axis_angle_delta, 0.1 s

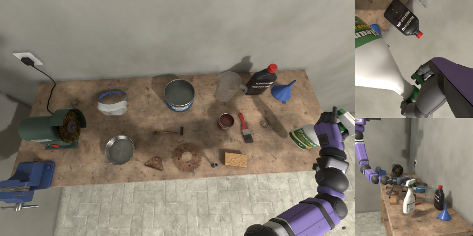R 418 -619 280, 47 -88 0, 88 47 0, 51, tips 17 14 121, 21 82 123, 5 78 123, -12 77 120, -28 100 99. Camera 256 -3 829, 36 -2 -93, -6 -100 0

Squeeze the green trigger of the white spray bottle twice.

position: 0.1 0.0 0.2; rotation: 0.25 0.97 0.00 0.2; gripper: 3.6; thumb: -0.4 0.5 -0.1; index: 0.0 -0.3 0.0; middle: 0.0 -0.1 0.0; ring: -0.1 -0.1 0.0; little: 0.0 0.0 0.0
